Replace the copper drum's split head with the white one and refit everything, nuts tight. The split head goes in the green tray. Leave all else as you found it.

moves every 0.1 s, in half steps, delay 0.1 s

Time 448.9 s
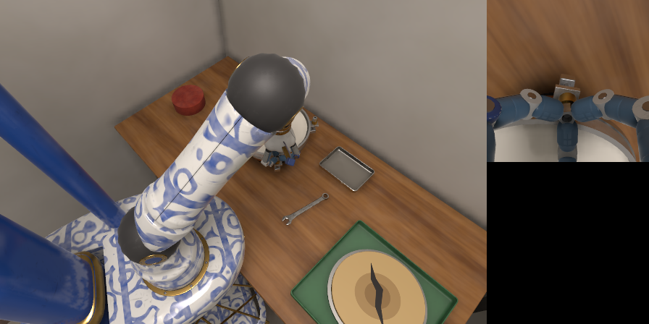C556 R510692372500600500406500535009t500487632i510506632m489506632e500571317

R499500497498618499500
R499502497499618502500
R498502499499616502500
R498502499497616501500
R498502499497618501500
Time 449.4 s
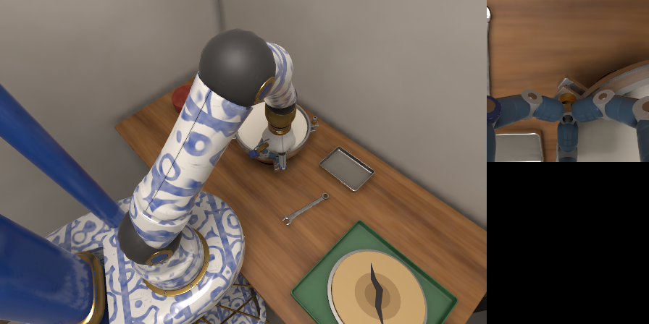C556 R510692372500600501491499600008t500488632i510507632m489506632e492567324

R498502499498618499500
R497502498498616499500
R497502498497618501500
R498504499497616501500
R498504499498618499500
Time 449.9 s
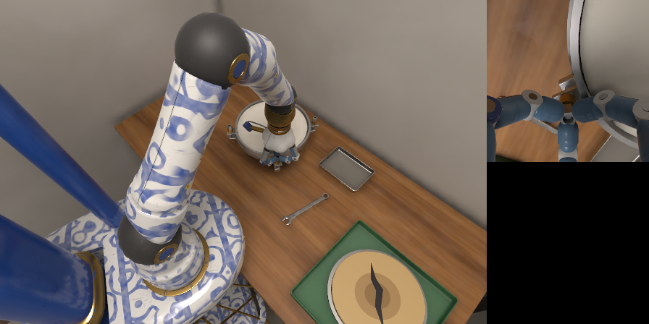C556 R510692372500600500586500552009t500488632i510507632m489507632e484566331

R498502499498618499500
R498504499498616499500e480500518
R499504497498618499500i494494495
R499504497498616499500
R498504499498606499500t500502499i497497498m503498498
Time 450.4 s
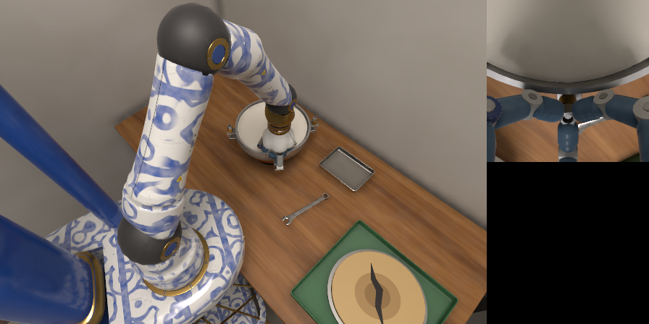C556 R511692372500600500583500444009t500488632i511506632m490506632e477566337

R498504499498590499500t500501500i499500500m500501500
R498504499500562500500t500499500i500501500m499501500
R498504499500526500500t500499500i501501500m498501500
Rt500498500i502501500m498501500
Rt500497500i502502500m498501500
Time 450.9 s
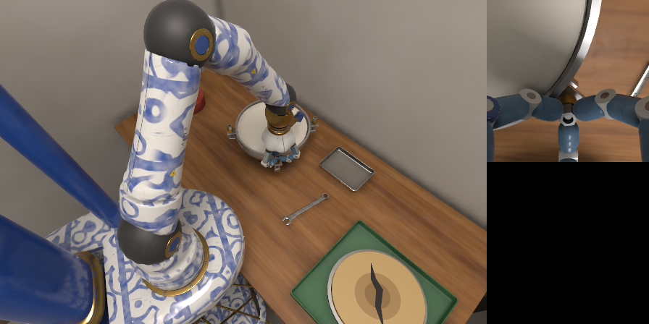C556 R511692372500600501527500404012t500486632i512507632m488507632e472566341

hold
hold
R500498500499452502500i501500500m499500500
R500498500499404502500i501500500
R500498500502388501500t500499501m499501501
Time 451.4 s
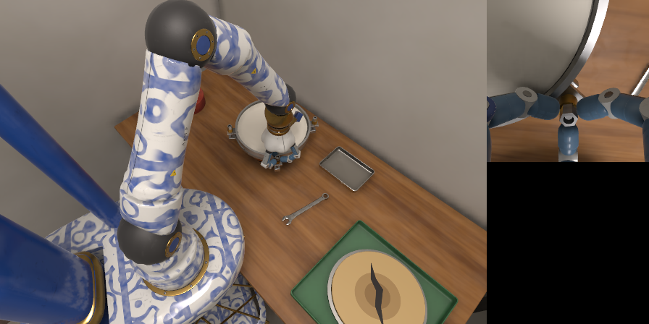C556 R510692372500600500551500414017t500483632i514509632m486508632e475566339

R498498499502392501500t500502501i498498500m502499501
R500498500502416501500t500505500i496497500m504498500
R500500500502442501500t500505500i500499500m504497500
R499500502500472500500t500505500i501500500m504497500
R499500502500492500500t500499500i499499499m501500500
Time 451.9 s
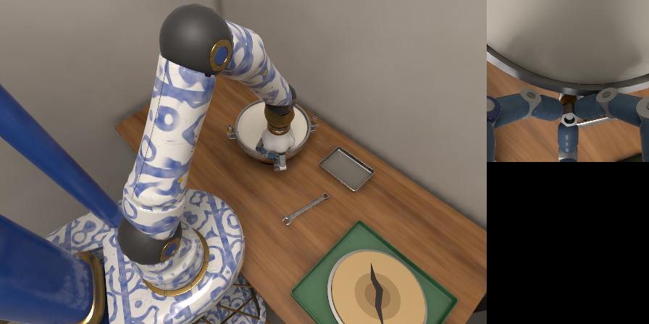C556 R510692372500600500596500473012t500487632i513508633m488507633e479566335

Rt500501499i495497498m503499498
R500500500t500503497i493496496m506497495
R500500500500502500500t500503498m505497496
R500500500500514500500
R500498500500524500500
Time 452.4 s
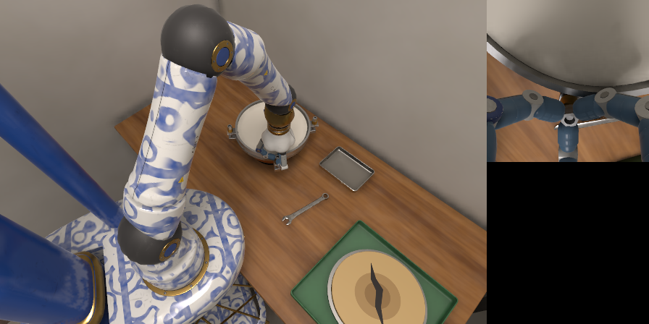C556 R510692372500600500597500476009t500488632i512507632m489507632e479566335

R500498500500530500500
R501500498500528500500i496498498m504498498
R500500500500518500500t500501499i499499499m501499499
Rt500499500i500501500m499500500
Ri501501500m499501500
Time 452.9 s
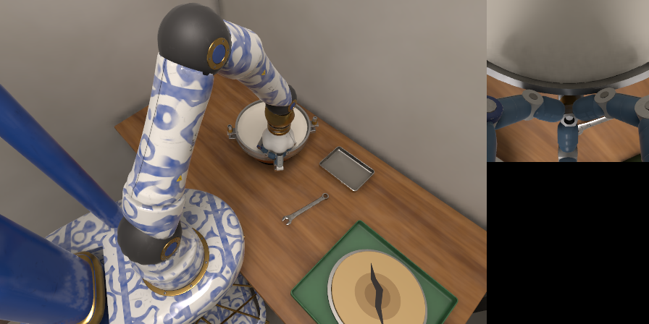C556 R510692372500600500589500455010t500488632i512506632m489506632e478566336

Rt500498500i502501500m498501500
Rt500497500i502501500m498501500
Rt500494500i504503500m496503500
Ri503502500
Rm497502500
Rt500498500
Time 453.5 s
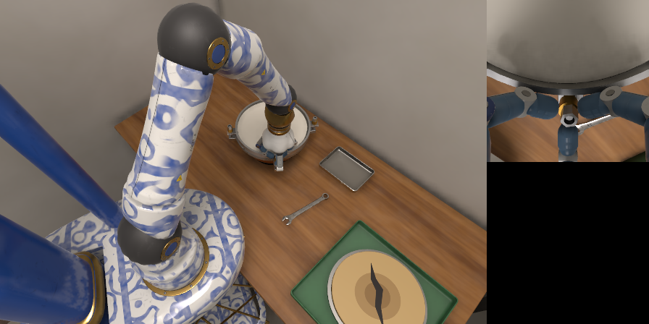C556 R510692372500600500589500455021t500482632i516509632m484509633e478566336

hold
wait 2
R509476496500502500500t500495500i505503500m495502500
R522456490500506500500
R548464478500516500500
R572488469500522500500
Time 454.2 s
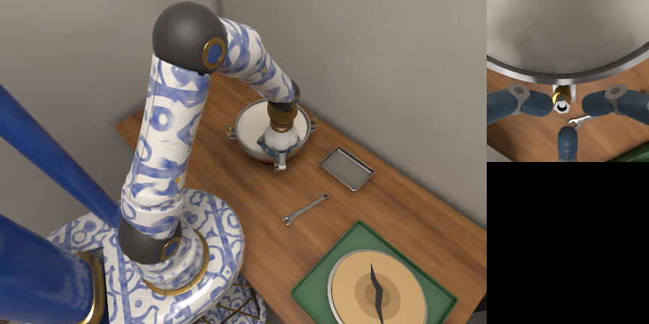C556 R513687371500600500588500453031t500476632i520512632m480511633e477564334

R587508463500524500500
R586520461501526498500
R581534462501526498500
R574544465501526498500
R567558470501526498500
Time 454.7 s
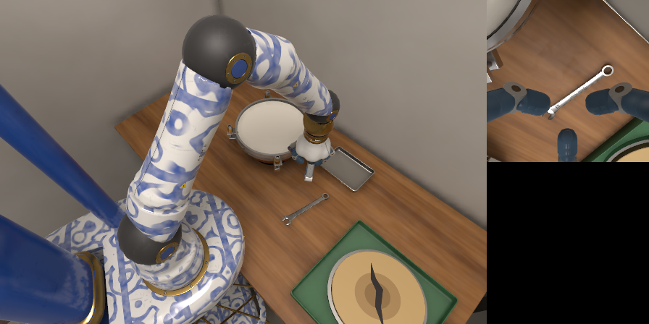C556 R534690361500600501575500434034t500475632i522513633m478512633e488569332

R557570475502524497500
R542580481502524497500
R527580486502524497500
R514568492502520497500
R505550496501514498500
